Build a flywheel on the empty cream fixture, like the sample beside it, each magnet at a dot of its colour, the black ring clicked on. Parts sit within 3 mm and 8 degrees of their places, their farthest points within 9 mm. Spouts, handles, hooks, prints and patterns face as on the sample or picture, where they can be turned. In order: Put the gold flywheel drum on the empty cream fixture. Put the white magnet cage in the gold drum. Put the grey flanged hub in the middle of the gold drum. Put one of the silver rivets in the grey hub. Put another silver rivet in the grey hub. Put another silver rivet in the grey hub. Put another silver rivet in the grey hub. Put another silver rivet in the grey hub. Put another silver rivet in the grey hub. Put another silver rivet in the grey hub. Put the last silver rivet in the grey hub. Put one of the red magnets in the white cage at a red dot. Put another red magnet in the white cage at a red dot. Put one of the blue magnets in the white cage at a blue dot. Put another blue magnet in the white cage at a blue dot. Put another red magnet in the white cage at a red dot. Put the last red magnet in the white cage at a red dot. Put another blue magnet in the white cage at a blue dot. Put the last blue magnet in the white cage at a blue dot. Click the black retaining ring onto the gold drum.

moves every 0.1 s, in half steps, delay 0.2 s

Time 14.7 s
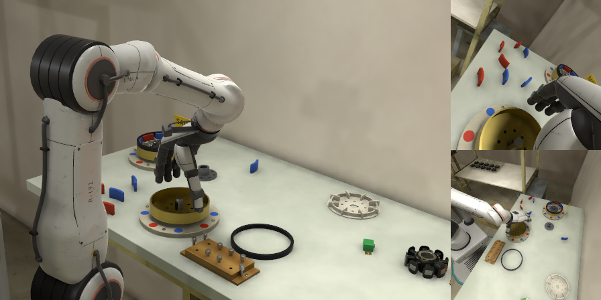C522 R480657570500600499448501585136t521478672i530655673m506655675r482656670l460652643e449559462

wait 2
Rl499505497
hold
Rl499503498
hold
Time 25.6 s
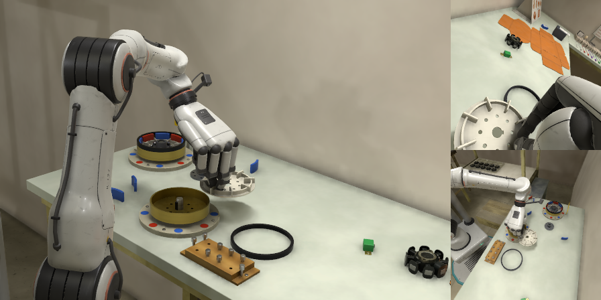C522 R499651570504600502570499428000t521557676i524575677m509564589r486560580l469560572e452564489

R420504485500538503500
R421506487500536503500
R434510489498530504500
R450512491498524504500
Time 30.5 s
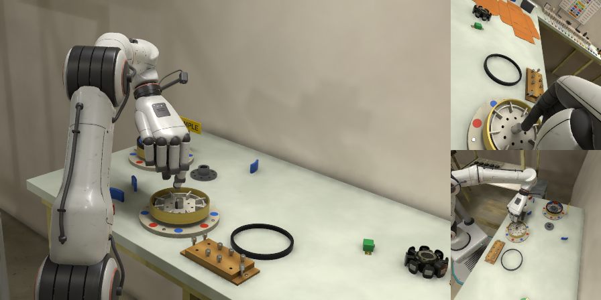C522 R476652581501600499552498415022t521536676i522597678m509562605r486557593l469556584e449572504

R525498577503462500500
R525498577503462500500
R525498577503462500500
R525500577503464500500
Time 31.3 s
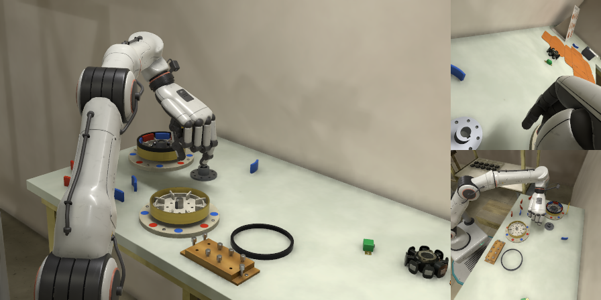C522 R487653613499600498589500454026t521534676i522599678m509562605r486557594l469556584e450586522

R519530561503472500500
R514532543503478500500
R508526525504486499500
R504516510
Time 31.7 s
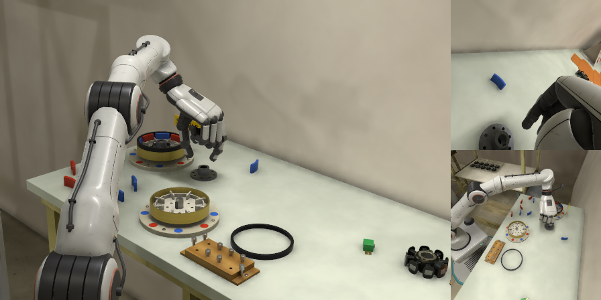C522 R492658629499600497597500477026t521534676i522599678m509562605r486557594l469556585e451595529

R499508501
hold
R499498499
hold
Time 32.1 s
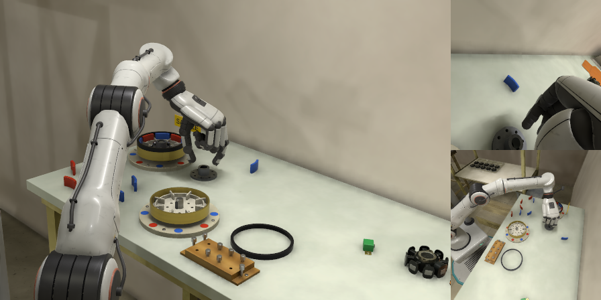C522 R493662632500600498598500483026t521534676i522599678m509562605r486557594l469556585e452596530

hold
R500504497
R500512497
R500520497
R500522497t501502500i500498500
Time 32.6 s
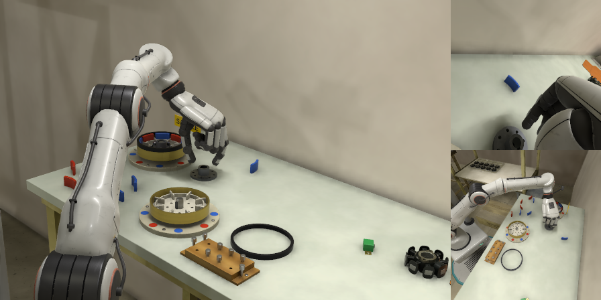C522 R493662632500600499598500483026t521534676i522599678m509562605r486557594l469556585e452595530

R500520497t501507500i500493500
R500516497t500511500i500489500
R500508497t500510500i500489500
Rt500509500i501490500
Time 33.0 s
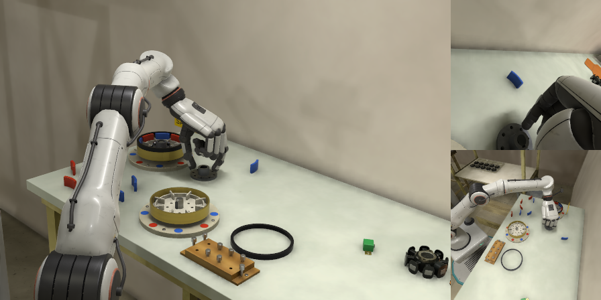C522 R493667632500600499598500483022t521536676i522597678m509562605r486557594l469556585e452596530

Rt500501499i500498499
Rt501506498i501492497m500500497r500500497l501500497
Rt501513496i502486495m500499495r500500496l501501496
R500494497t501515496i502486496m500500495r500500496
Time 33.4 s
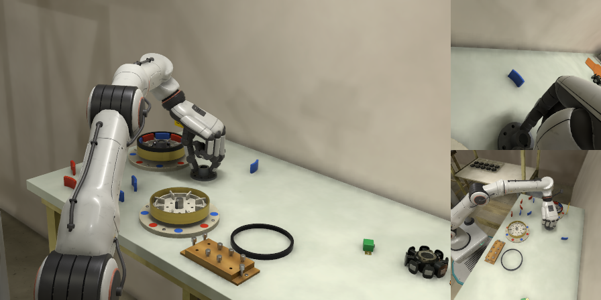C522 R493668632500600499598500483012t521542677i522590679m509562605r486557594l469556585e452596530

R500486497t501516496i502485496m500500495r500500496l501501496
R499472493m500500496r500501496
R497456487m500500496r500501496l501501497
R493444468501498501500m500500496r500501496l500501497
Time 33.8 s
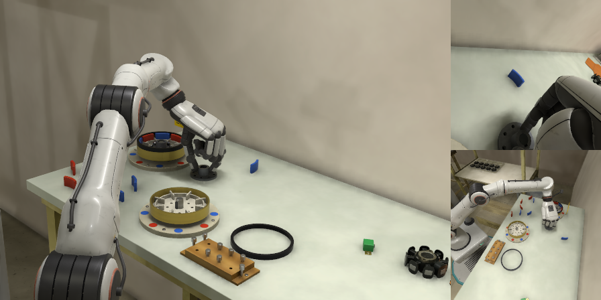C522 R493668632500600499598500483012t521542676i522589678m510562599r486557589l470557580e452596530

R489438443501494501500m500500496r500501496l500501497
R484442418500492500500m500500496r500501496l500501497
R480454405499490499500m499500496r500501497l500501497
R478468397499490499500
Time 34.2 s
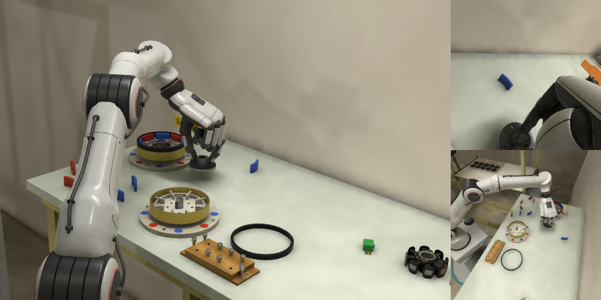C522 R492658626499600500599501485011t521543676i522589678m510562594r486558584l470558576e451586522

R480480395499490501500t502515496m500502498r499502498
R478488394499490501500
R478494394497492500500
R480498392497492500500
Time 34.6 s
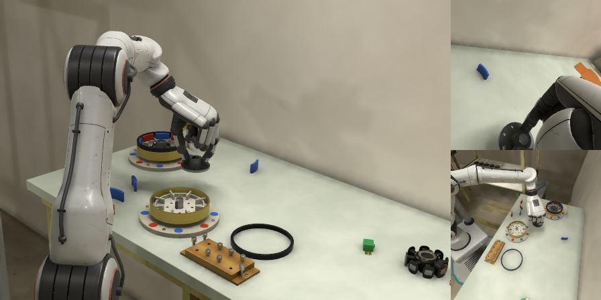C522 R488651605499600500600501492012t521543676i522589678m509563590r486559580l469559573e449569499

R480500395497490500500
R480504405497490500500
R485508425497494500500
R492512448497496500500
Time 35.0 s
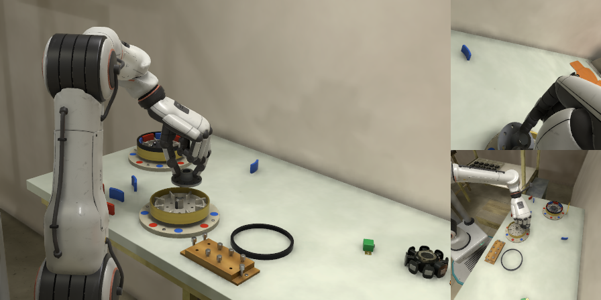C522 R483651582500600500600500500012t522543676i522589678m510564589r485560580l469560573e447561476

R496512471
R498508489
R500502497499500501500
R501498499499500501500
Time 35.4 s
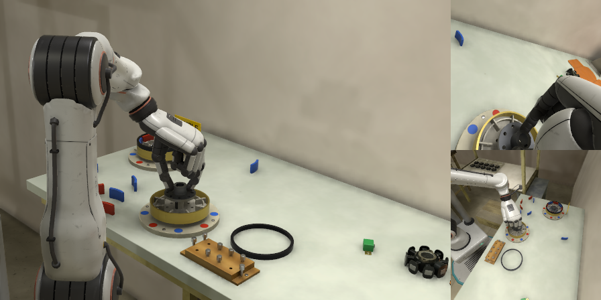C522 R481653570500600500600500504012t522543676i522589678m510564589r485560580l469560573e447559464

R501496499
hold
hold
R501500499
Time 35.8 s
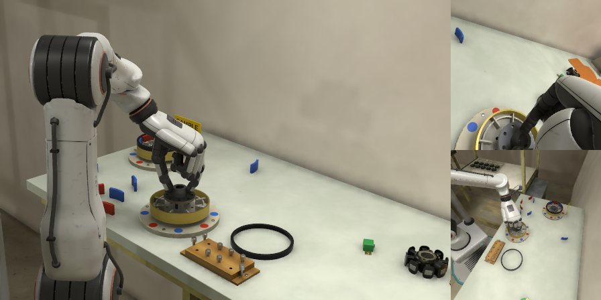C522 R481654570499600499600501504012t522543676i522589678m510564589r485560580l469560573e447559465

R500502500499500499500
R500504500
R501504499
R500506497
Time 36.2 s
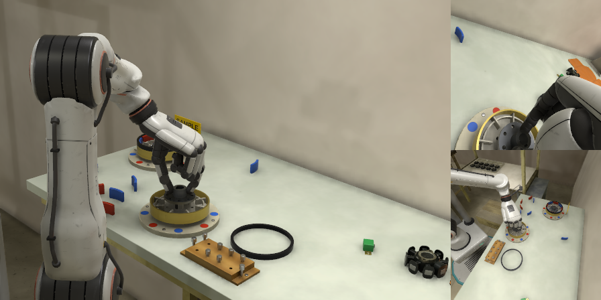C522 R481655570500600498600500504012t522543676i522589678m510564589r485560580l469560573e447559465

R500508497
R500508497
R501506499
R501506499
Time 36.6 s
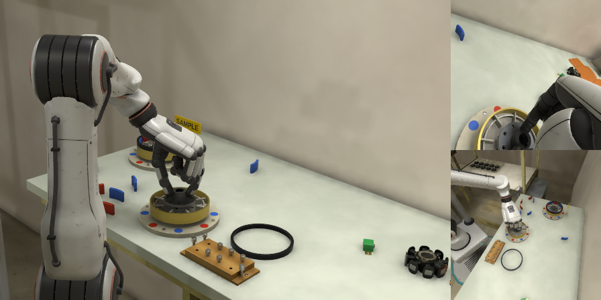C522 R481657570500600498600500504012t522543676i522589678m510564589r485560580l469560573e447559466

R500508497
R500508497
R499506499
R500506500
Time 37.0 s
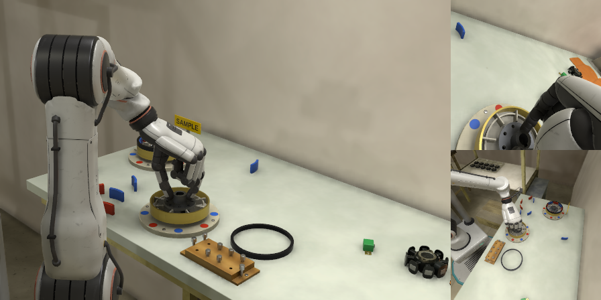C522 R481659570500600498600500504012t522543676i522589678m510564589r485560580l469560573e447559467

R501506499
R500504497
R500500497503500500500
hold
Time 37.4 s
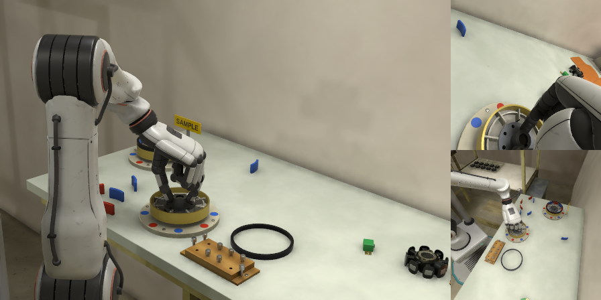C522 R481661570500600498600500504012t522543676i522589678m510564589r485560580l469560573e447559468

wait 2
Rt501512497i502488497
Rt500504499i500496499
Rt500499500i500501500
Rt500499500i500501500
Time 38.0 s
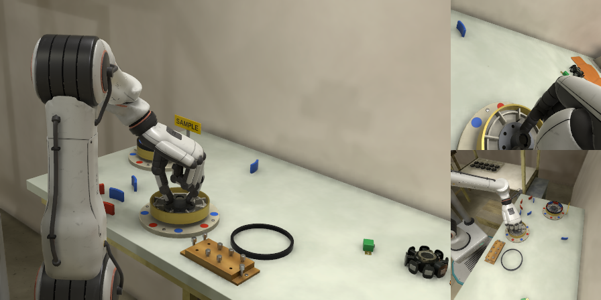C522 R481661570500600499600500504013t522543676i522589678m510564589r485560580l469560573e447559467

Rt500498500i500501500
R500496497t500498500i500502500
R500482497t500494500i500507500m500499502r500499502l500499502
R501466499m499501505r500498506l500500504
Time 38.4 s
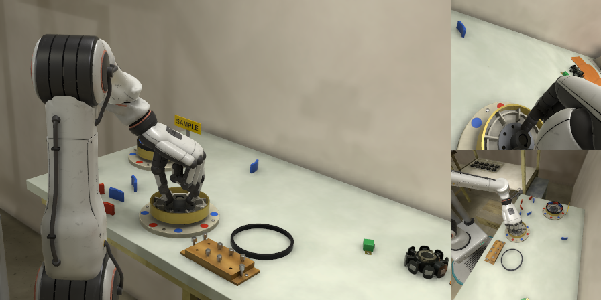C522 R481661570500600499600500504016t521540676i522591678m510564589r485560580l469560573e447559467

R501448499m499500507r500499505l501497507
R500440497m500496508r500498509l501499504
R500450497m500498509l501497505
R500468497r500499506l501498504
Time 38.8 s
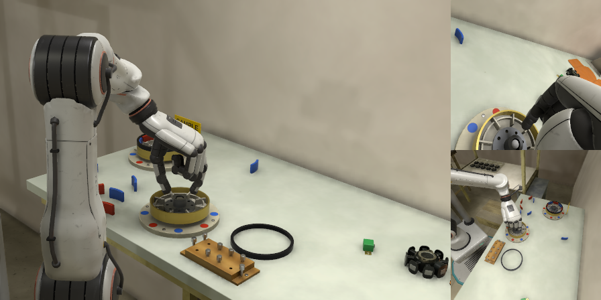C522 R481651570500600500600500504024t521535676i522598679m509562597r486558587l469557579e447559464

R500486500m500501505l501498504
Rr500500502l501500503
R500500497m500500502
hold
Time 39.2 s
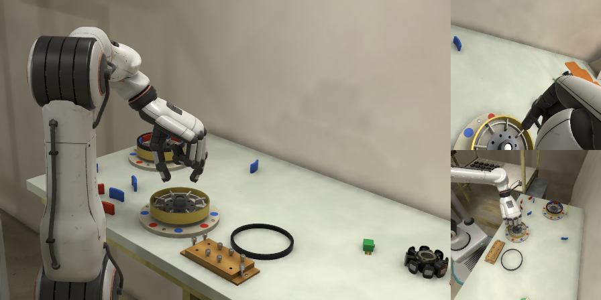C522 R481647570500600499600500504024t521535676i522598679m509562604r486557593l470555583e447559463

hold
hold
B496502500
B486507500
R499498499 B472515500
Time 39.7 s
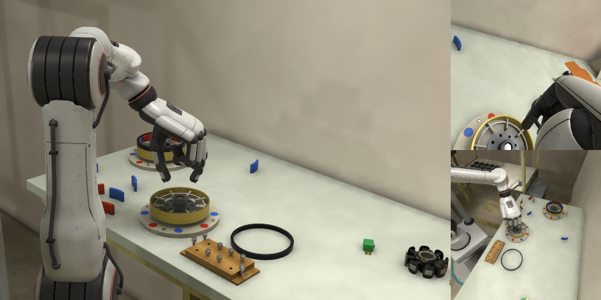C522 R481647570500600499600500504024t521535676i522598679m509562605r486557594l470555584e447559463

B460521500
B453524500
B452524500
B458521500
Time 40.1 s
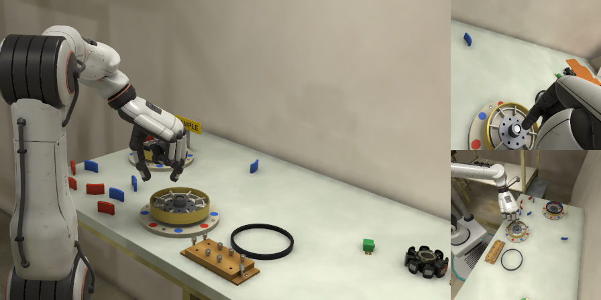C522 R463647571500600499600500504024t521535676i522598679m509562605r486557594l470555585e429559463

B469516500
B484509500
hold
hold
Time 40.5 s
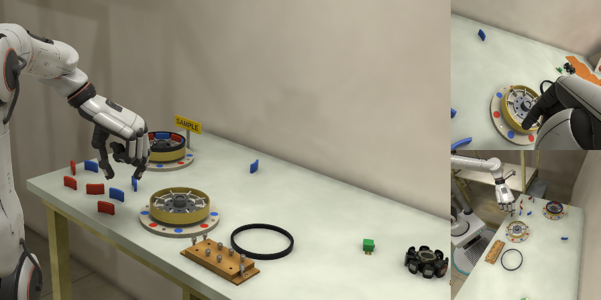C522 R447646571501600499600499504024t521535676i522598679m509562605r486557594l470555585e415559464

hold
hold
R500498497i500498499
R507492493500504500500t500506500i500492499
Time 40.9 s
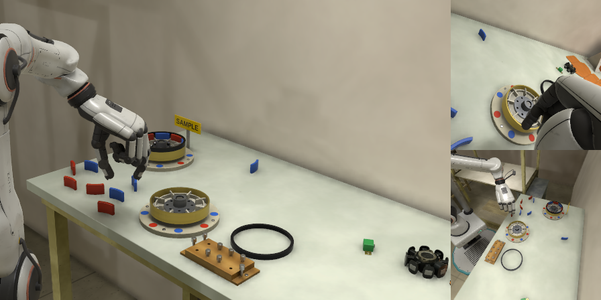C522 R448647571500600499600500504024t521535676i522598679m509562605r486557594l470555585e414559464

R516484485500510500500t500511500i500488500
R530482476500516500500t500511500
R545484466500524500500t500502499i500498499
R556492458500532500500t501508498i501493498m500500497r500501497l500500498
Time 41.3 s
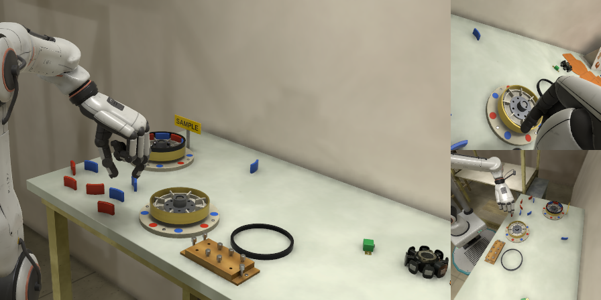C522 R450645569500600499600500499012t521542676i522589678m509562605r486557594l470555585e414559463

R565496453500536500500t500502500i500499500m500500501r500501500l500500501
R568500450499538499500t500501500i500497500m499500500r500500499l501500500
R568500448499538499500t500506499i501492498m500500497r500500497l501501497
R568506448497538500500t500499501i500501501m500500501r500499501l501500500
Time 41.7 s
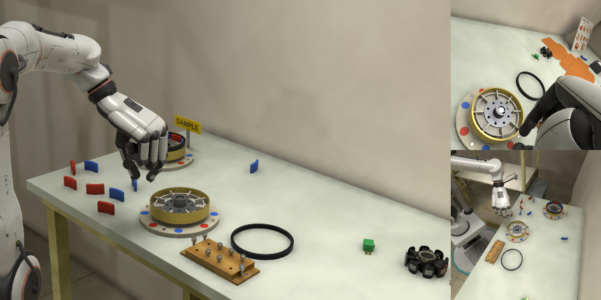C522 R464643559499600500596501472004t522548676i522584678m509562605r486558593l470555584e414559463

R568510448497538500500t500501500i500501500m500500501r500500501l500500501
R570518449499538499500t499497501i499506501m500500503r500500503
R568526450499538499500i499503501l500500501
R567536449499538499500
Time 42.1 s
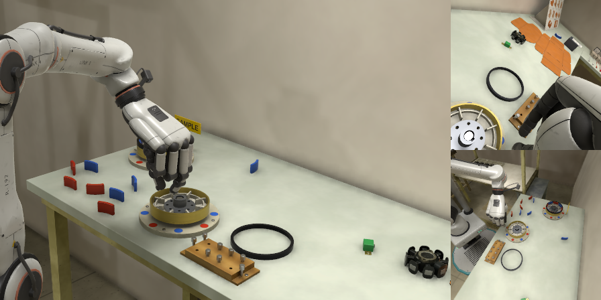C522 R477645549499600500586501449002t522549676i523583677m509562605r486557593l470556584e415559465

R565546450497536497500
R551552461497528497500
R533550477499518499500
R515538487499510499500
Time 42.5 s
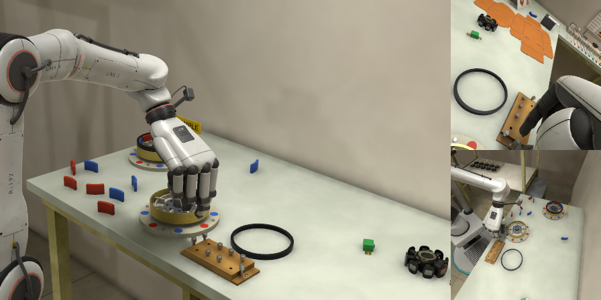C522 R492655539499600500568501427005t521548676i522586679m509562606r486557594l470555585e420560471

R505524493
hold
hold
hold
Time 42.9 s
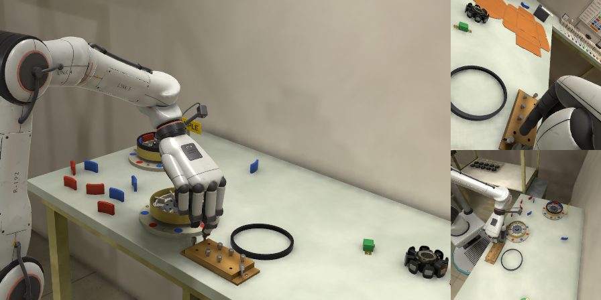C522 R494660537499600499564500424005t521548676i522586679m509562606r486557594l470555585e422560474

R505504503
R511508506
R511514506
R508518503t500502500i500496499
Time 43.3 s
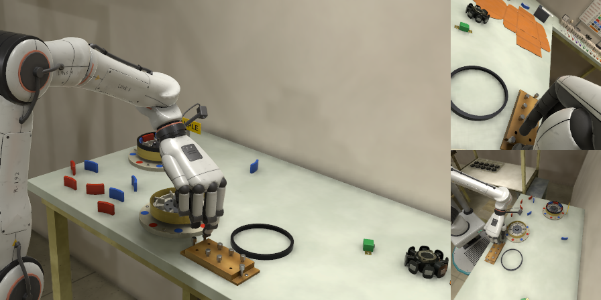C522 R495661538500600499565500424005t521548676i522586679m509562606r486557594l470555585e423561475

R504518502t500504501i501494500
R501514499t500504500i501494500
Rt500505500i500495500
Rt500501500i500498500
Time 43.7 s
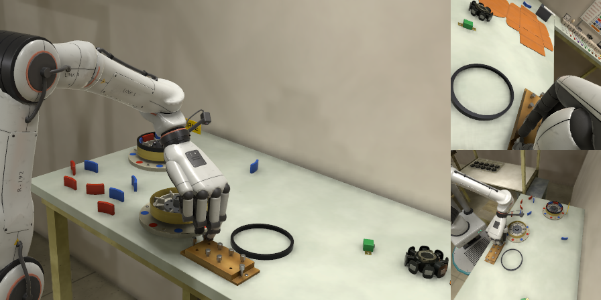C522 R496665539499600499565500424000t521550677i523582678m509562606r486557594l470555585e424561477

Rt501505498i501495498m500500499r500500499l500500499
Rt501510496i502490496m500499495r500500496l501500496
Rt501513496i502487495
Rm500500495r500500496l501501496
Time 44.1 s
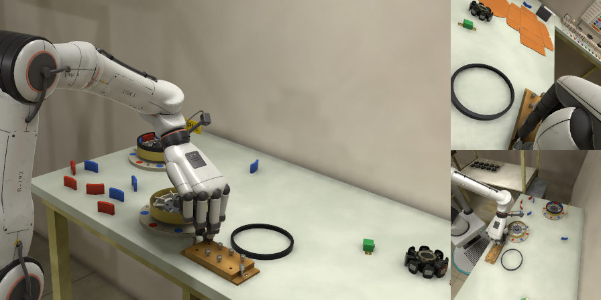C522 R496665539500600499565500424000t521552677i523580678m509562605r486557593l470555584e424561478

R499498499m500500495r500500496l501501496
R499484499r500500496
R497466500m500500496r500501496l500501497
R491450511500498500500m500500496r500501496l500501497
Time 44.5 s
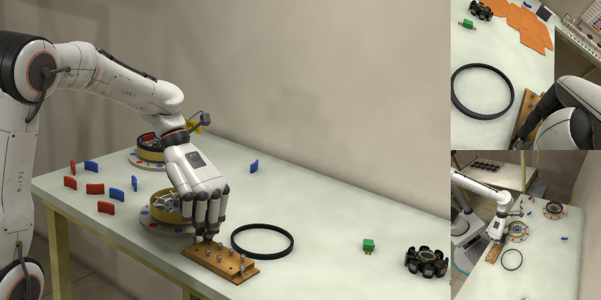C522 R496664539500600499565500424000t521552676i523579678m509561598r486557587l470557578e424561477

R477444526500496500500
R459450550500494500500m500500496r499501496l500501497
R443462569500490500500
R437484577500488500500m500501497r499502497l500501498
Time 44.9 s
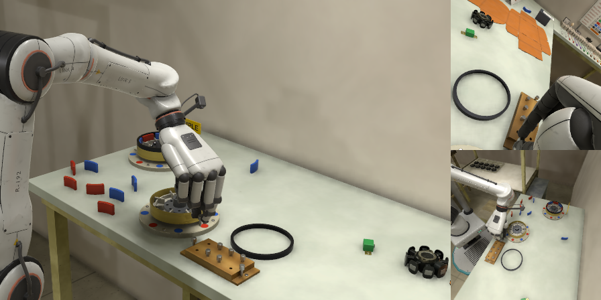C522 R492655543500600499566500425000t521552676i523579678m509562594r486558583l470558575e422561476

R437502577500490500500
R448518565501492501500m500502498r500502499l500501499
R463526546501494501500
R479524524503496503500
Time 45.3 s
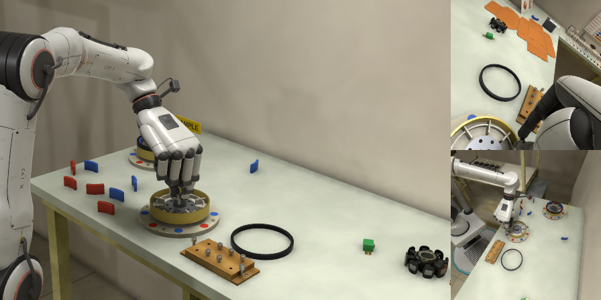C522 R480652559501600498571498430000t521552676i523579678m509563591r486560580l469559573e421562483

R491518511
R499508501
hold
hold
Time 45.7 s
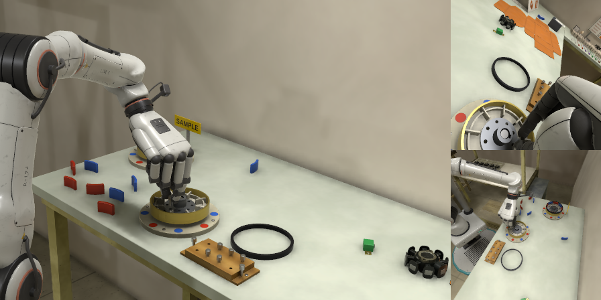C522 R476657565500600499573499432000t521552676i523579678m509564590r486560580l469560572e421564488

hold
R500502497
R500506497
R500506497
